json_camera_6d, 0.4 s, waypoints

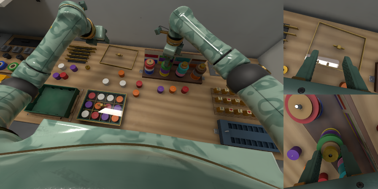R 137 -175 589, -1 44 90, 44 -81 40, 37. L -199 -270 559, 9 -16 98, 99 13 -7, 47. Base. Camera 568, 0 -43 -90
{"right": {"position": [0.137, -0.175, 0.589], "rotation": [-0.897, -0.400, 0.187, 0.441, -0.805, 0.396], "gripper": 0.037}, "left": {"position": [-0.199, -0.270, 0.559], "rotation": [0.113, -0.980, -0.166, 0.989, 0.126, -0.070], "gripper": 0.047}, "base": [0.000, 0.000, 0.000]}

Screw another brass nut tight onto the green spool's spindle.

{"right": {"position": [0.136, -0.175, 0.589], "rotation": [-0.896, -0.403, 0.188, 0.445, -0.804, 0.395], "gripper": 0.020}, "left": {"position": [-0.199, -0.270, 0.559], "rotation": [0.119, -0.979, -0.165, 0.988, 0.133, -0.073], "gripper": 0.047}, "base": [0.000, 0.000, 0.000]}
